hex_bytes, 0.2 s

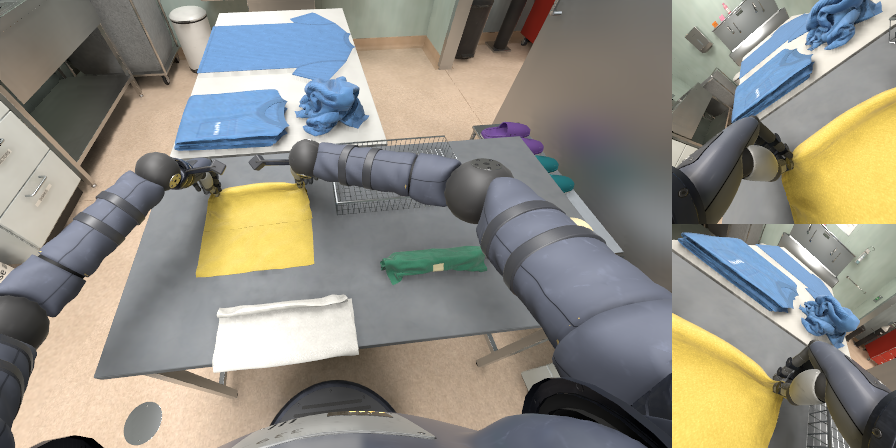R -97 560 545, -7 99 8, -11 -9 99, 0, tips 17 40 125, 23 53 126, 2 49 125, -13 47 122, -28 49 110. L -319 561 514, 6 99 9, 11 8 -99, 0, tips 14 -40 125, 20 -53 126, 2 -51 125, -13 -47 122, -28 -49 110. Base. Head -6 54. Camera 1441, 0 81 58, 100 0 0

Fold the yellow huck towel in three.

8097EF77D79A8047FBFFF80080080080080080080080080080080080080080080080481277A8617F1808FFF800800800800800800800800800800800800800800800800800800800800
